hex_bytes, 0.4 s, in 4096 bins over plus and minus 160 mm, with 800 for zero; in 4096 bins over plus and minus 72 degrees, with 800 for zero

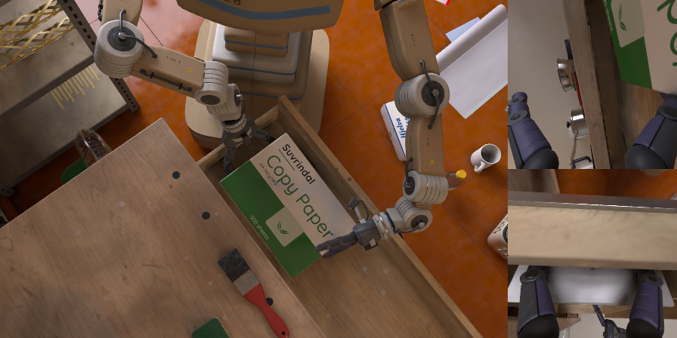R -7 1287 338, 27 90 -35, 80 0 60, 126, tips 0 -75 146, 0 74 147. L 146 1187 84, -91 18 -38, 20 98 -1, 126, tips 0 102 126, 0 -102 129. Camera 1323, 0 97 23, 100 0 0

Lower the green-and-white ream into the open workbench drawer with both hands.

87A7FC8B38038177F90008008008008008008008178117E47F481786C000800800800800800800
